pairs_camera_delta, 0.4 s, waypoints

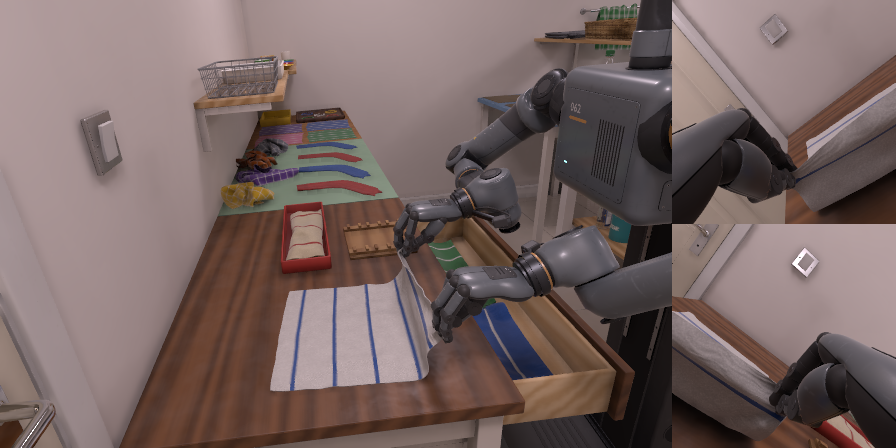R 146 53 914, -46 83 33, -89 -39 -25, 0, tips 13 43 123, 23 45 123, 6 52 127, -13 47 121. L 167 155 678, -46 83 33, 89 39 25, 0, tips 16 -43 123, 24 -51 125, 6 -49 124, -13 -48 121. Base. Camera 1325, -8 -91 -41

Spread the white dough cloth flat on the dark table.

R: position x=+25 y=+19 z=+10 rotation rx=-0.6 ry=-1.3 rz=+2.1 thumb thumb_x=+8 thumb_y=+28 thumb_z=-14 index index_x=-1 index_y=-13 index_z=-6 middle middle_x=+0 middle_y=-14 middle_z=-7 ring ring_x=+0 ring_y=+0 ring_z=+0 | L: position x=+24 y=+19 z=+10 rotation rx=-0.3 ry=-1.0 rz=+2.3 thumb thumb_x=+5 thumb_y=-28 thumb_z=-14 index index_x=-2 index_y=+19 index_z=-9 middle middle_x=+0 middle_y=+8 middle_z=-5 ring ring_x=+0 ring_y=+0 ring_z=+0 | base forward=+0 left=+0 turn_left=+0.0
